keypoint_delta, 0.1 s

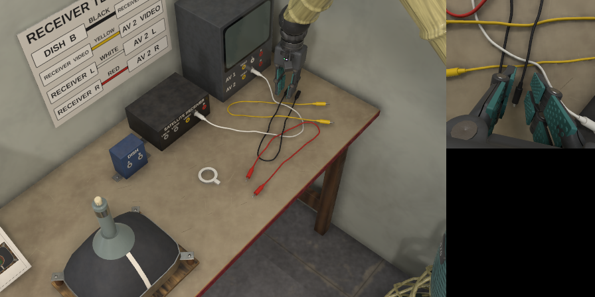R 153 1081 1135, -6 99 -11, -89 0 46, 25. Base. Camera 1119, -2 77 64, 100 3 0

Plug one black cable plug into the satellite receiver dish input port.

R498515499496499504504500500 B500500500
